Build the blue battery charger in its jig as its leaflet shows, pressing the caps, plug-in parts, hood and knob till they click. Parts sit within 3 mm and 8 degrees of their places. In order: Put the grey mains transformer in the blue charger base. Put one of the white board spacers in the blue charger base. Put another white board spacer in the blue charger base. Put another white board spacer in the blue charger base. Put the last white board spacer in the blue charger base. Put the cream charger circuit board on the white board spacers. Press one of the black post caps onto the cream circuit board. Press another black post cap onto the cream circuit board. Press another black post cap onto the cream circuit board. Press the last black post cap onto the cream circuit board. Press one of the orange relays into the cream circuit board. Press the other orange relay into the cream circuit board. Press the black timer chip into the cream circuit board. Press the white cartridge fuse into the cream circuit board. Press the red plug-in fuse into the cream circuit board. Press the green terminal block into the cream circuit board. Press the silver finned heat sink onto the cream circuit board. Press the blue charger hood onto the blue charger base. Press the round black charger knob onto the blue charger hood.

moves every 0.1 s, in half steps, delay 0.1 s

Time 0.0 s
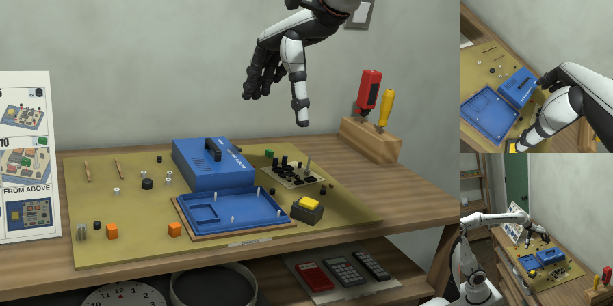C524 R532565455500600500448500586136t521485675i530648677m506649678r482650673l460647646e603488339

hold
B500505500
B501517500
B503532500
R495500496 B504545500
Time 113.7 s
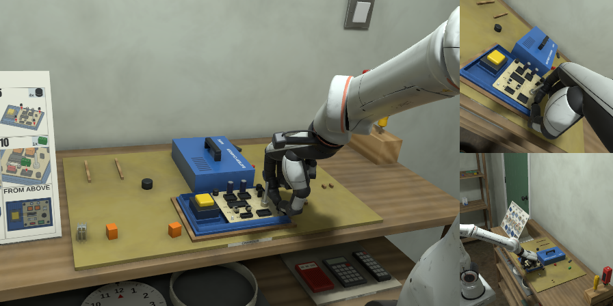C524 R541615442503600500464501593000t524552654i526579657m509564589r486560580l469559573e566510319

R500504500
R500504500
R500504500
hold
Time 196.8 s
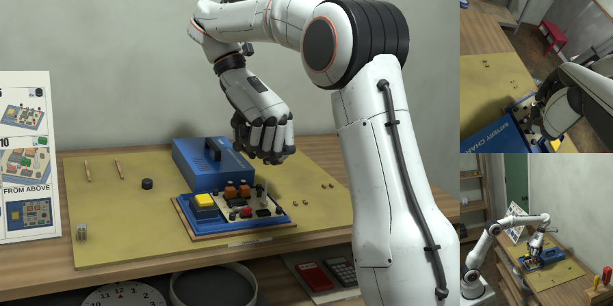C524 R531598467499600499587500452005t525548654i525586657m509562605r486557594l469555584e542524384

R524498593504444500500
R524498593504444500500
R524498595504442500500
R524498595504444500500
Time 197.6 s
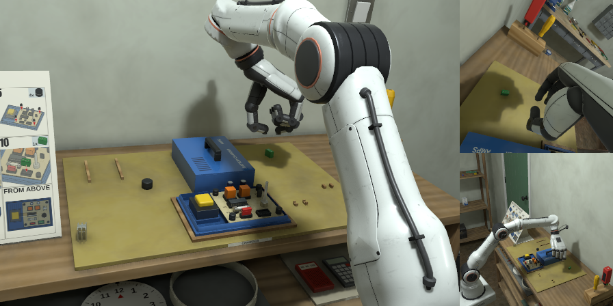C524 R541599506500600497596501529005t525548654i525586657m509562605r486557594l469555584e544532395

R521540579506452502500
R513558554506458500500
R505556526508470501500
R502544507506480502500
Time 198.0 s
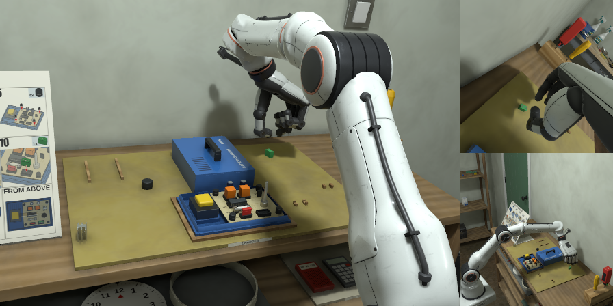C524 R545611519501600498582501558005t525548654i525586657m509562605r486557594l469555584e547534398

R501522498506490502500
hold
hold
hold
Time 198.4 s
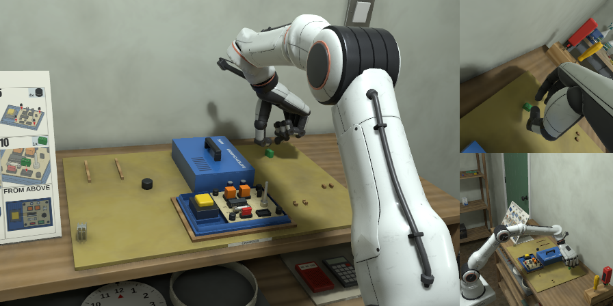C524 R545613519500600500580500560005t525548654i525586657m509562605r486557594l469555584e548532396

hold
R500500500
R497504501500504500500
R497510501500506500500
R497510501502506501500
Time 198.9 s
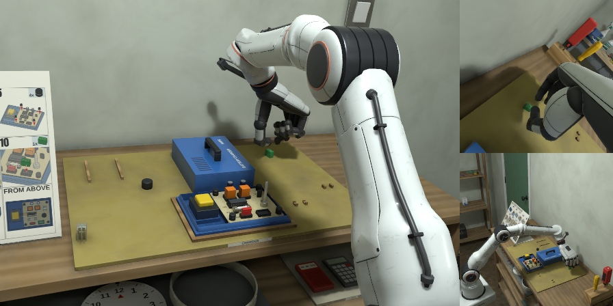C524 R544615519500600500581500558005t525548654i525586657m509562605r486557594l469555584e547533397

R499508502503506499500
R500508500501504498500
R501512498500504500500
R501510498
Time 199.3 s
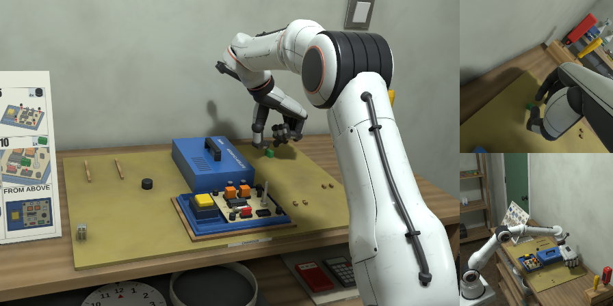C524 R544617520500600501583499555005t525548654i525586657m509562605r486557594l469555584e546535398

R501508498500502500500
R501508498
R501508498
hold
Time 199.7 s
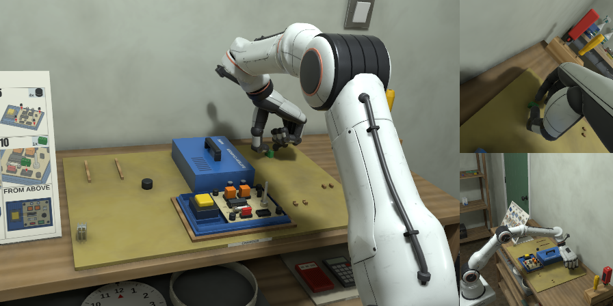C524 R544619520500600501584499554005t525548654i525586657m509562605r486557594l469555584e546535399

hold
hold
Rt500505500i501494499
hold
Ri501495500
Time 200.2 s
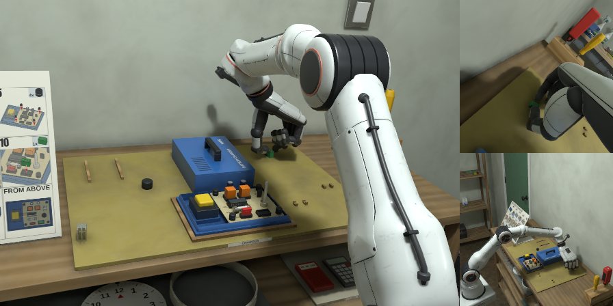C524 R544619520500600501584499554000t525550654i526583657m509562605r486557594l469555584e546535399

Rt500498500i499500500
Rt500501499i500498499m500500499r500500499
Rt501504497i501495497m500500496r500500496l501501497
Rt501507497i502493497m500500495l502501496
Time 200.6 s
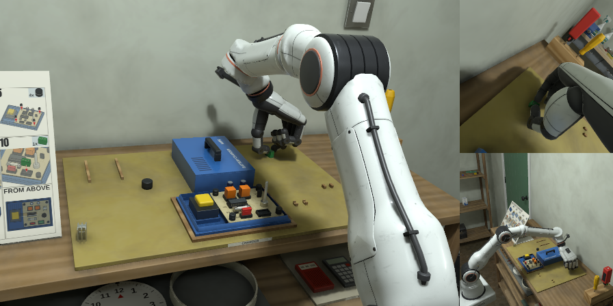C524 R544619520500600501584499554000t525551654i526581656m509562604r486557593l469555584e546535399

Ri501494498m500500495r500500496
Ri500494497m500500496r500500496l501501496
Rt500507498i500493497m500500496r500501496
Ri501493497m500500496r500501496l500501497
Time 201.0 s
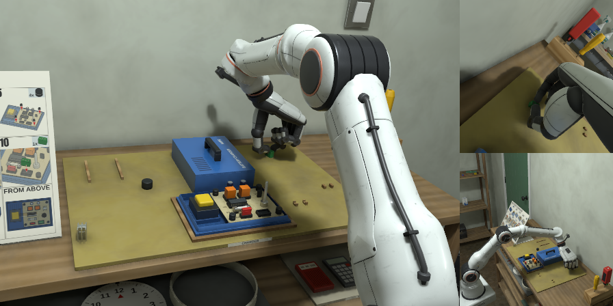C524 R544619520500600501584499554000t525552654i526580656m509562598r486557588l470557579e546535399

Rm500500496r500501496l500501497
Rt501507497m500500496r500501496l500501497
R501496498m500500496r500501496l500501497
R501490498
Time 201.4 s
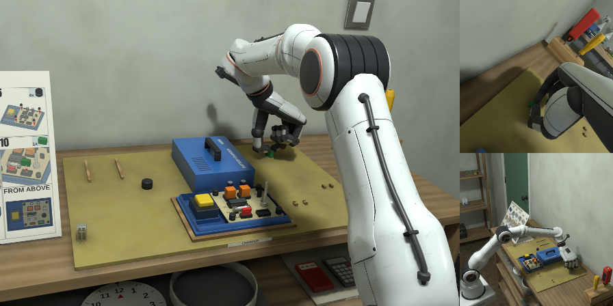C524 R544619520500600500584499554000t525552654i526580657m509562592r486558582l469558574e546535399

R501478498m500502498r499502498l500501498
R501464498
R501446498
R501426498m500500499r500502499
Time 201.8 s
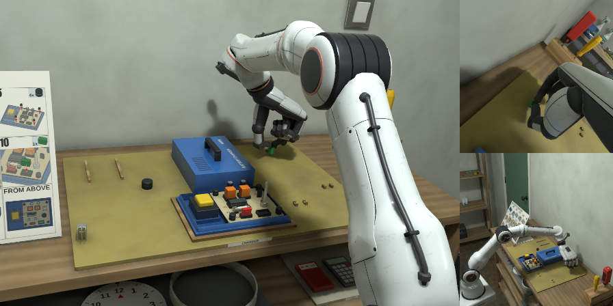C524 R544612520500600501584499554000t525552654i526580657m509564590r486560580l469559572e546534398

R498412489
R496408473498498499500
R491422445
R487454416
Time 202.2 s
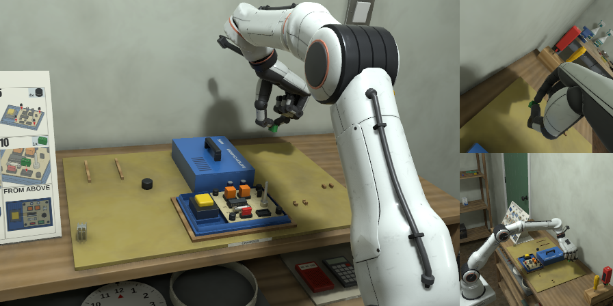C524 R543594514500600501584499555000t525552654i526580657m509564589r486561580l469559572e547528391

R484480397500502500500
R484494391498508499500
R485500394496522500500
R487502405496542500500
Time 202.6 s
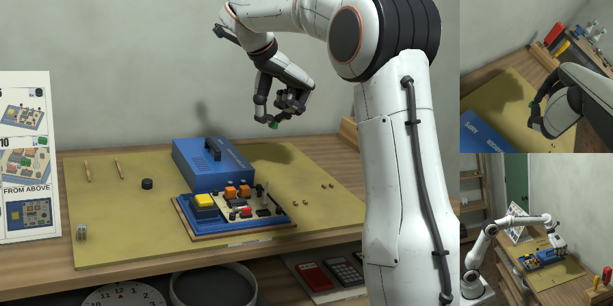C524 R540591494500600501586499551000t525552654i526580657m509564589r486561580l469559572e550517374

R489502412496554500500
R490500419496558500500
R491500424495558502500
R489502429495556502500
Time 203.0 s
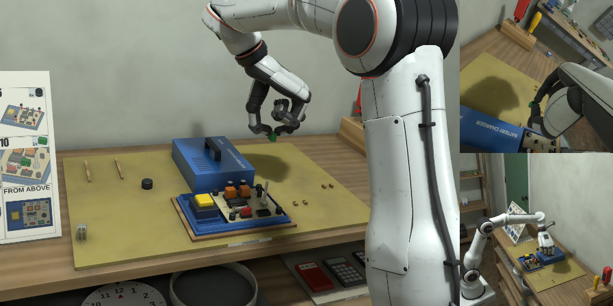C524 R537591476499600502599501514000t525552654i526580657m509564589r486561580l469559572e548516371

R490502430495558502500
R492502431496558500500
R492502431496558500500
R490502432495558502500
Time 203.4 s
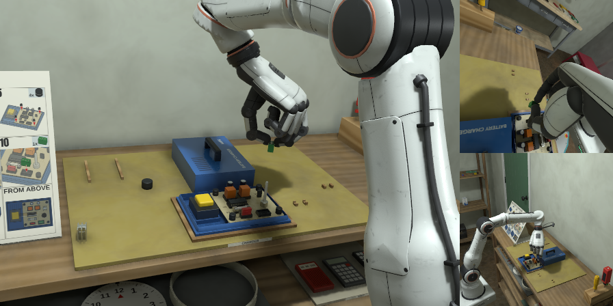C524 R535591461498600503596503471000t525552654i526580657m509564589r486561580l469559572e548516370

R492504433497558503500
R492510431497558501500
R493522435497558501500
R494540444497556501500
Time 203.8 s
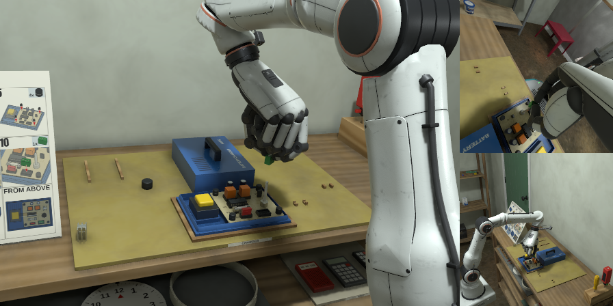C524 R532593446497600505574505433000t525552654i526580657m509564589r486561580l469559572e549514368

R496556460497554503500
R499566476497550503500
R500560489497542501500
R501550496499532502500
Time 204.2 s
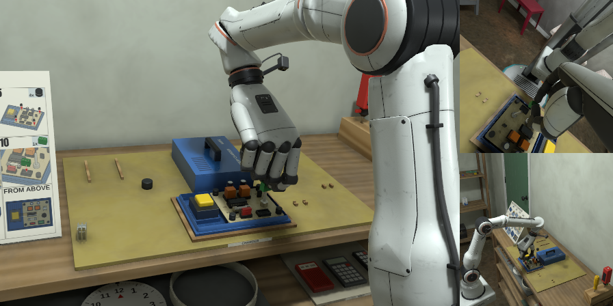C524 R531605439498600505544505410000t525552654i526580657m509564589r486561580l469559572e550515371

R501534498501520503500
R503514499
hold
R501498498499500502500
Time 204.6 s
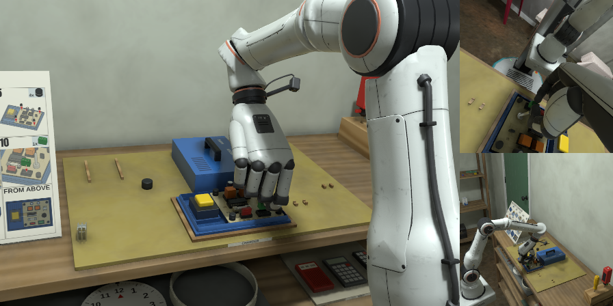C524 R531611439499600505532505405000t525552654i526580657m509564589r486561580l469559572e551516372

hold
hold
R503500499
R502502501498502499500
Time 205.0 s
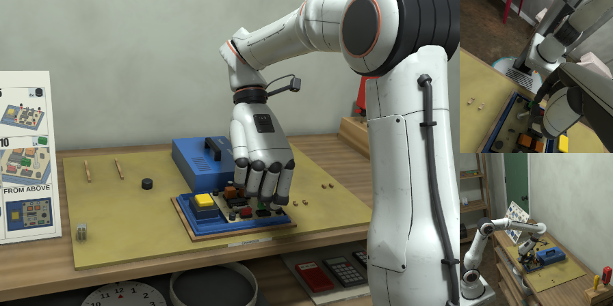C524 R531611439498600505532505405000t525552654i526580657m509564589r486561580l469559572e551516372

R502502501
R502502501497502501500
R503502499497502501500
R502502501496502499500
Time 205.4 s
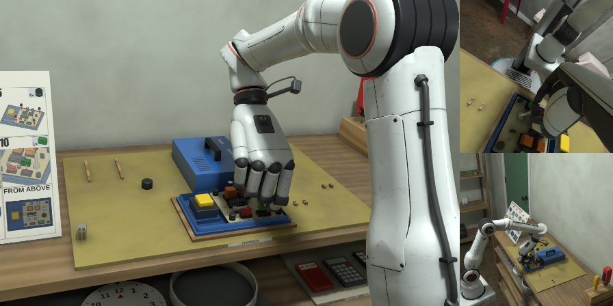C524 R531612439498600503530503405000t525552654i526580657m509564589r486561580l469559572e551517374

R502502501496502499500
R500504500
R501504498
R501504498
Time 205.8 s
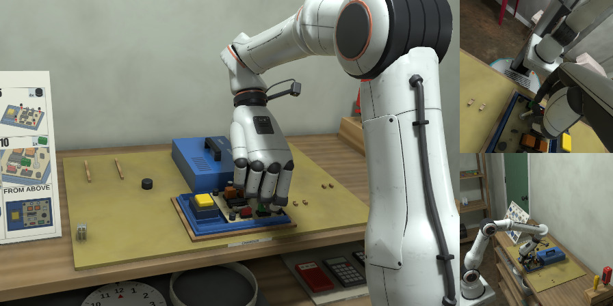C524 R531613439499600501530501404000t525552654i526580657m509564589r486561580l469559572e550518376

R503504499
R503504499
R501502498
R501502498
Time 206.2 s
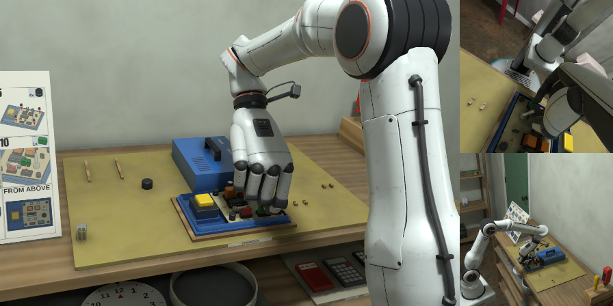C524 R532614439499600501530501404000t525552654i526580657m509564589r486561580l469559572e550518376

hold
hold
R501504498t501508497i502491495
R501508498t501510496i502489494
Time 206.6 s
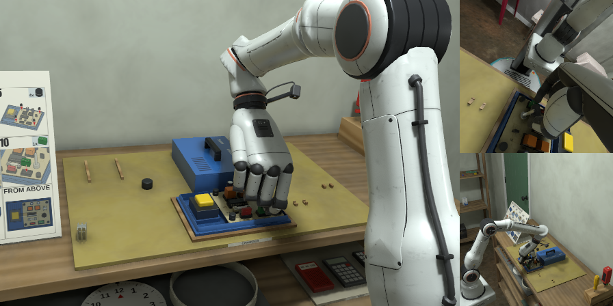C524 R531614439499600501529501404000t525552654i526580657m509564589r486561580l469559572e550518376

R503510499t501511495i502488493
R503514499
R502516501
R502518501
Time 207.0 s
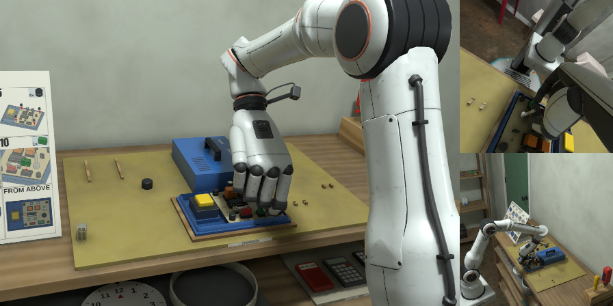C524 R531615439499600501529502404000t524552653i526580656m509564589r486561580l469559572e550518376

Ri502489495
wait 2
R501506498t501506498i501494498
R501500498500500500500t500499500i500499500
R503498499i500501500
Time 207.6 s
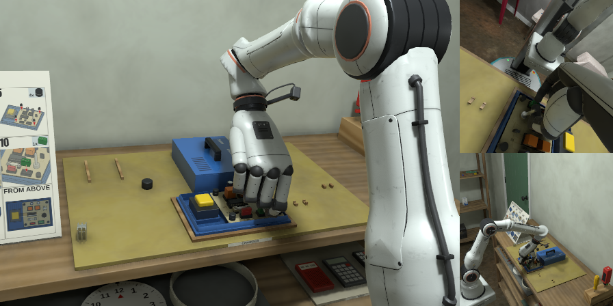C524 R531615439499600501529502404000t524552653i526580656m509564589r486561580l469559572e550518376

R502496501t500498500i500502500
R500494500t500498500i500503500
R501490498t500497500i500503500
R501478498500496500500t500498500i499504500m500499504r500499502l500499502
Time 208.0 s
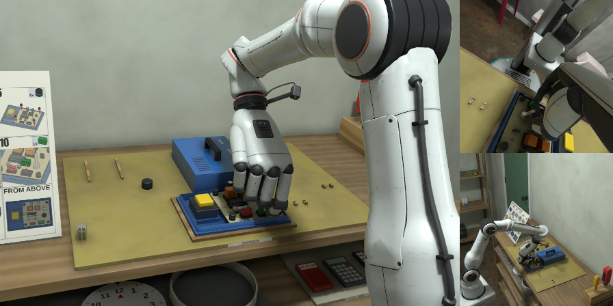C524 R531614439499600501529502404003t524549653i526583656m509564589r486561580l469559572e550518376

R494466498500492500500t500499501m500498509r500500505l501496504
R470470489500482500500t500499501m500497511r500499506l501497507
R441482480500472500500t500499501i500501500m499500509r500499504l501499504
R418490473498464499500m499501507r500496506l501500503
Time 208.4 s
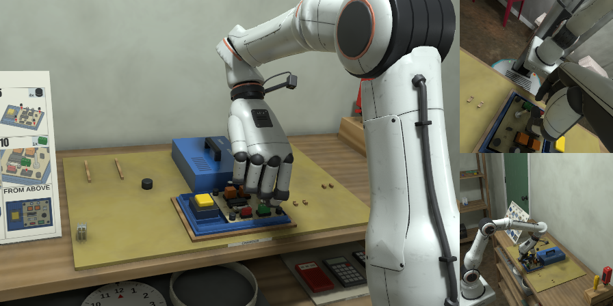C524 R525608437498600501542502409005t524547654i525586656m509561600r486560586l469556578e548517373

R407496469499456497500m500500503r500497505l501500502
R403500467501450498500m500500503r500498505l500500502
R405500468500448500500r500500503l500500502
R410498468499450502500r500500503l500500502
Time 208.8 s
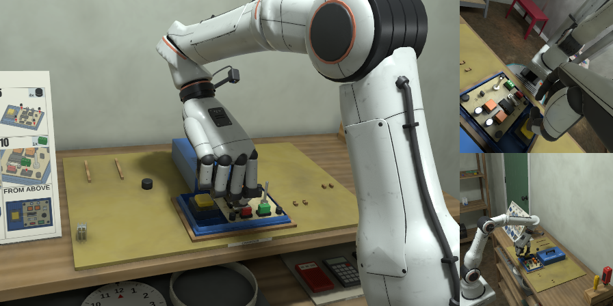C524 R504608431500600500572500431006t524547654i525587656m509561605r486557592l469556581e538518370

R411498470499450502500l501500502
R411498470500448500500l501500503
R411500470500448500500
R412500468499450502500
